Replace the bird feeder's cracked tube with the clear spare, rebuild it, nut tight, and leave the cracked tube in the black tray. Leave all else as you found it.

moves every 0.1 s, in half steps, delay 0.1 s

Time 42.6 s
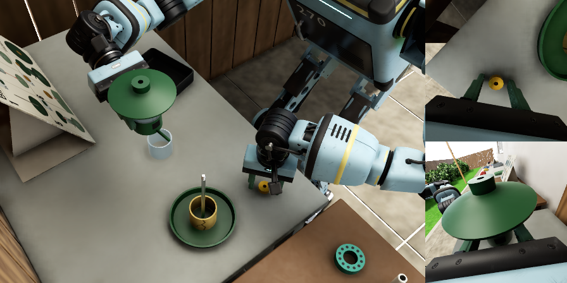C553 R472659384560531426423500437059e472673489 L536722382500600500403500526050e608660354

R424500560
R434500553
R451498541
R472498522
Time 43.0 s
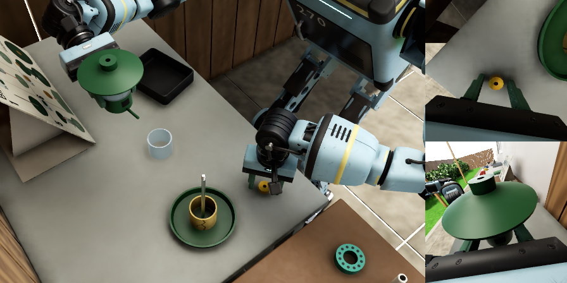C553 R456659398560531426423500437059e467670496 L536722382500600500403500526050e608660354

R488500508
hold
hold
L500484500
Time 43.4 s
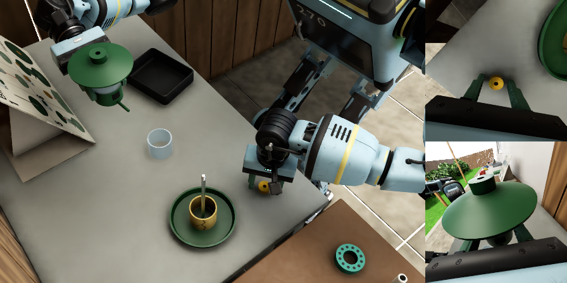C553 R453659401560531427423500437059e466669497 L536722382500600500403500526050e608660354

L498468501498502501500
L494458499495502503500
L489458495491502504535
L475470488482506505500
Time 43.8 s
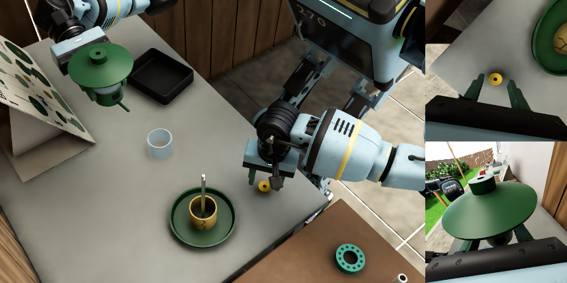C553 R453659401560531427423500437059e466669497 L535716382499600498404499527050e608657354

L463484485472508509500
L459490482467510513500
L458490481466510514500
L455488480465510512500
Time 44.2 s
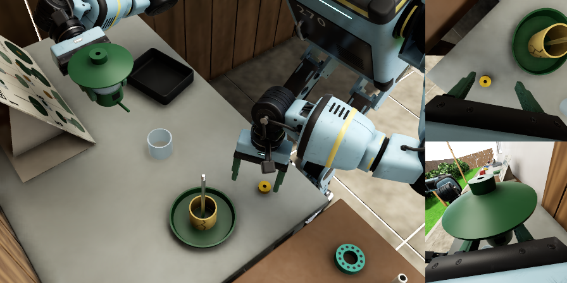C553 R453659401560531427423500437059e466669497 L528712380491598481406498533085e603654355

L455488480465510512500
L455488480464510515500
L456486482464510515500
L456484482465512512500
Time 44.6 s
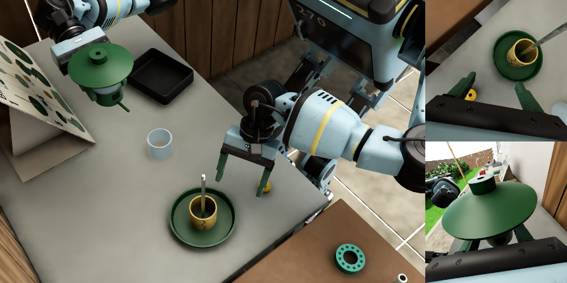C553 R453659401560531427423500437059e466669497 L518709375478588458409497541085e595653357

L454484483465512512500
L458486485467510513500
L465488488472508512500
L477492492481506508500
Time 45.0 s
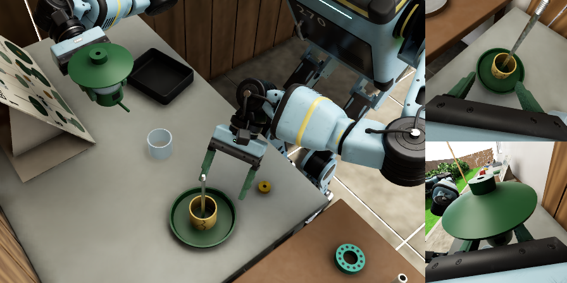C553 R453659401560531427423500437059e466669497 L508706372466572440413499548085e589652360

L487496495489502505500
L493498497
hold
hold
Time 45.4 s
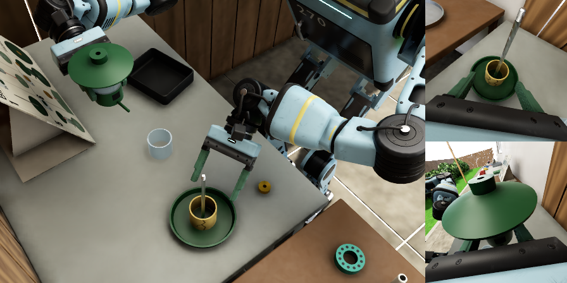C553 R453659401560531427423500437059e467669497 L504705371461564434414500551085e587652361

L497504495
L494512487
L488524476499502498500e498502501
L483532468
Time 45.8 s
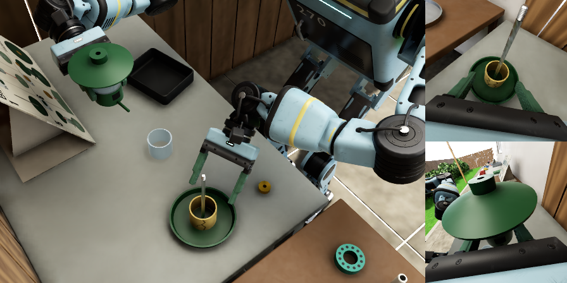C553 R453659401560531427423500437059e466669497 L503707369461564434414500551085e587653361

L479534466
L482534466502500499500
L487524475
L493512486
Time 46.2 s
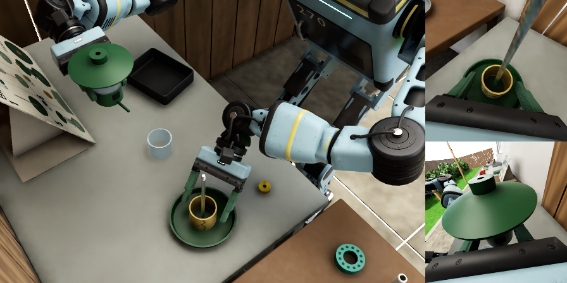C553 R453659401560531427423500437059e466669497 L499714362461565434414501551085e586655362

L497506495
hold
hold
L500498500500500500460
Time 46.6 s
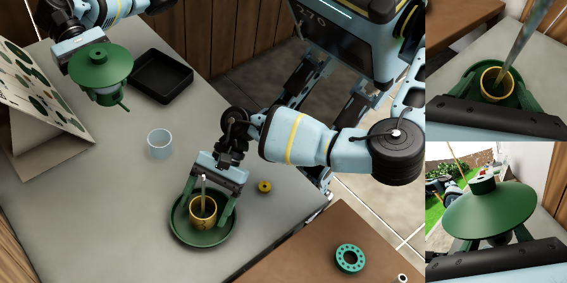C553 R453659401560531427423500437059e466669497 L498715361461565434414501551085e586656362

L500498500500500500460
L500500500500500500467
hold
hold
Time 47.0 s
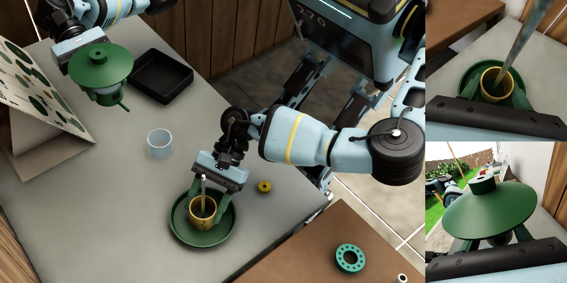C553 R453659401560531427423500437059e466669497 L498715361461565434414501551059e586656362

hold
L500500500
L500496500
L500488500
L500470500
L501454502
L501428502
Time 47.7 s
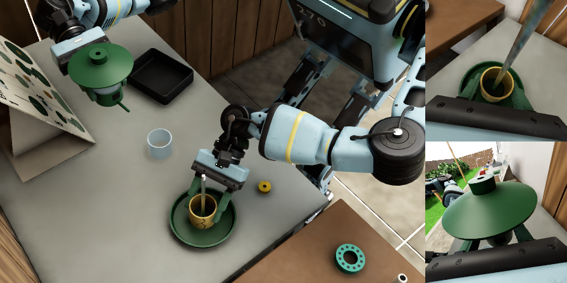C553 R453659401560531427423500437059e467669497 L498712361461565434414501551058e586654362

L500406500
L500394500e508440494
L498390501e508436497
L499386503e507438500
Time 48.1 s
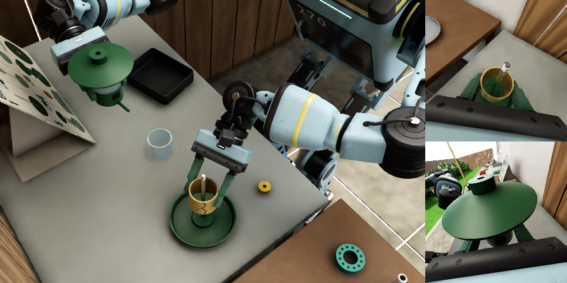C553 R453659401560531427423500437059e467669497 L498693361461565434414501551058e587645361

L501392502
L499406506500500500500
L495426513500504500500
L486454539500512500500
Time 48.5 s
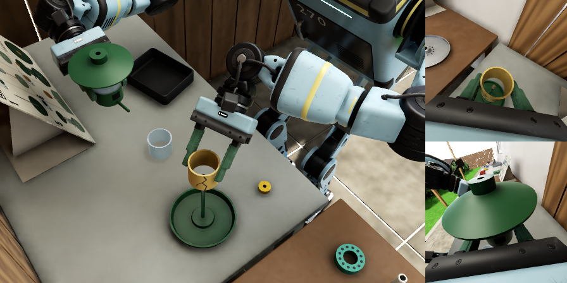C553 R453659401560531427423500437059e467669497 L498671362461565434414501551058e588633361

L475480566500522500500
L469496585500526500500
L468502588500528500500e474496515
L470512584501528502500e476500514
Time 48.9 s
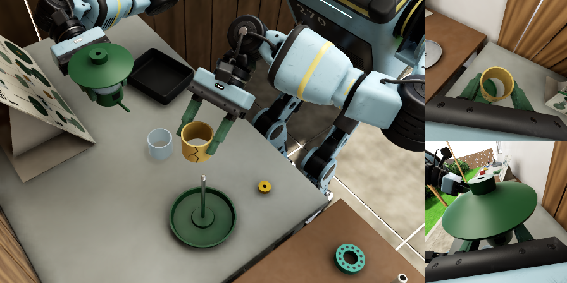C553 R453659401560531427423500437059e467669497 L494664374453565440422501563058e585630364

L473520580501526502500e473504517
L470532587500528500500
L465540597500534500500
L466544602500536500500
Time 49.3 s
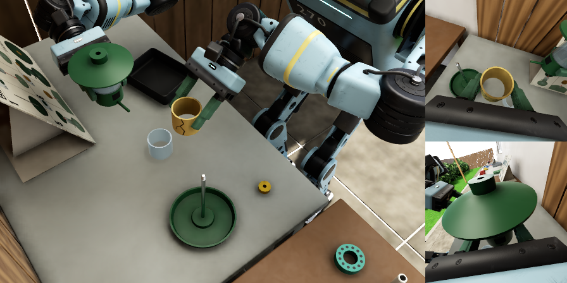C553 R453659401560531427423500437059e467669497 L488669393441565451437501577058e579631368

L465544604500536500500
L466544606500536500500
L466542606501534502500
L466544606501536502500
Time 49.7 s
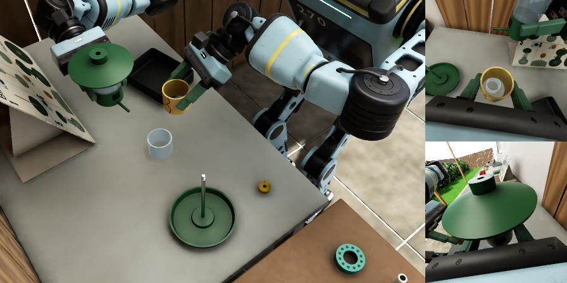C553 R453659401560531427423500437059e467669497 L481678416431565469459501591058e570636374

L466544606500536500500
L468542605500536500500
L468542605500536500500
L468544605500536500500e464522547
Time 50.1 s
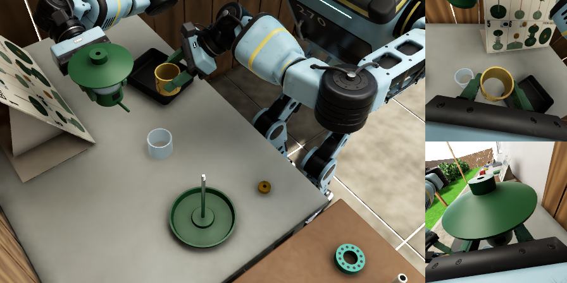C553 R453659401560531427423500437059e467669497 L475687439425565488485500599058e562643382

L468542605501534502500
L472540600501532502500
L475536588500530500500
L483526560500522500500
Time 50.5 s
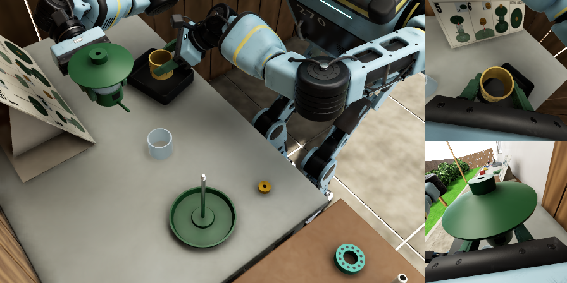C553 R453659401560531427423500437059e467669497 L469697462424564508510500599058e554648394

L491514533500512500500
L496506512
hold
hold
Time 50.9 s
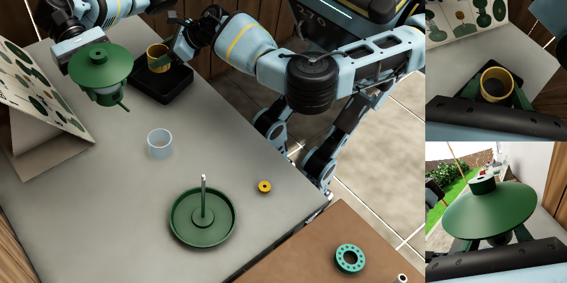C553 R453659401560531427423500437059e467669497 L467700471425564516521500598058e551650399

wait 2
L499508498
L496520498
L494534499
L494542499
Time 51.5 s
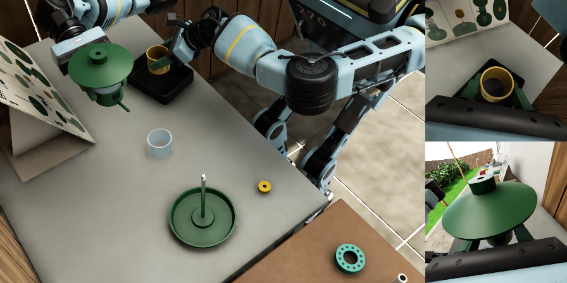C553 R453659401560531427423500437059e467669497 L467702471425565516521500598058e551652399

L497546499
L499544498
L500536500
L502526499
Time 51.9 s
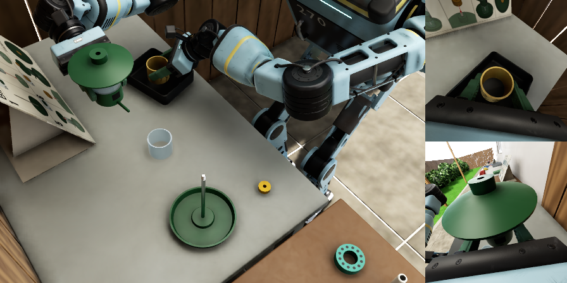C553 R453659401560531427423500437059e467669497 L466712471425564516521500598058e552658401

L503514501
L500506500500500500517
hold
L500504500497502499500
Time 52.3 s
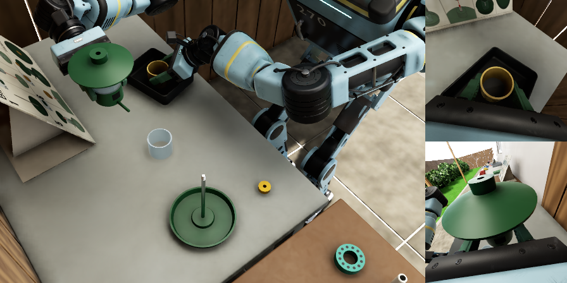C553 R453659401560531427423500437059e467669497 L466715471425564516521500598058e552660401

L501498502498502501500
L501498502
L500500500
hold
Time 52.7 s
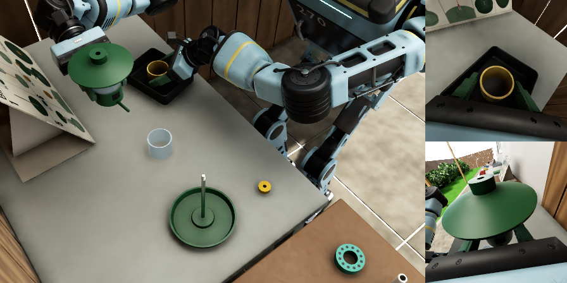C553 R453659401560531427423500437059e467669497 L466715471425564516522501598075e552660401

hold
hold
L504484499
L508466497
L512444489500498500500
